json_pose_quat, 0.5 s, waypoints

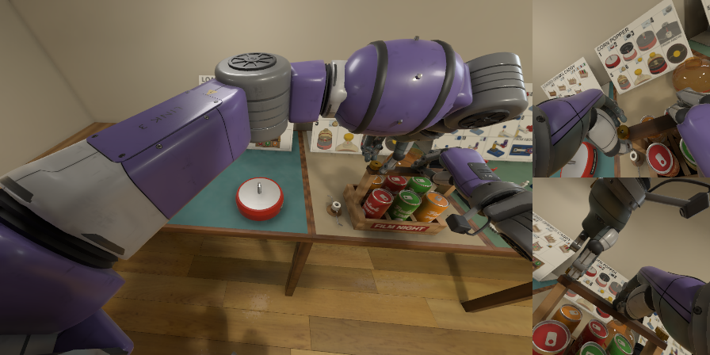R 644 -134 189, 63 28 -72, 66 31 69, 0, tips 16 52 121, 25 55 126, 6 55 126, -10 42 59. L 606 -34 199, 0 -2 -100, -78 -63 1, 33, tips 15 -23 124, 24 -71 126, 6 -71 125, -10 -40 66. Base. Head 29 44. Camera 173 40 477, 63 35 -69, 49 -87 0
{"right": {"position": [0.644, -0.134, 0.189], "rotation": [0.205, 0.501, 0.781, 0.310], "gripper": 0.000, "thumb": [0.016, 0.052, 0.121], "index": [0.025, 0.055, 0.126], "middle": [0.006, 0.055, 0.126], "ring": [-0.010, 0.042, 0.059]}, "left": {"position": [0.606, -0.034, 0.199], "rotation": [0.010, 0.902, -0.432, 0.005], "gripper": 0.033, "thumb": [0.015, -0.023, 0.124], "index": [0.024, -0.071, 0.126], "middle": [0.006, -0.071, 0.125], "ring": [-0.010, -0.040, 0.066]}, "base": [0.000, 0.000, 0.000], "head": [0.507, 0.766]}

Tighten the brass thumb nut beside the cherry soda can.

{"right": {"position": [0.646, -0.133, 0.174], "rotation": [0.196, 0.505, 0.785, 0.301], "thumb": [0.016, 0.049, 0.122], "index": [0.024, 0.050, 0.125], "middle": [0.006, 0.048, 0.124]}, "left": {"position": [0.606, -0.034, 0.198], "rotation": [0.006, 0.992, -0.128, -0.003], "gripper": 0.017, "thumb": [0.015, -0.031, 0.124], "index": [0.024, -0.060, 0.126], "middle": [0.006, -0.062, 0.125]}}
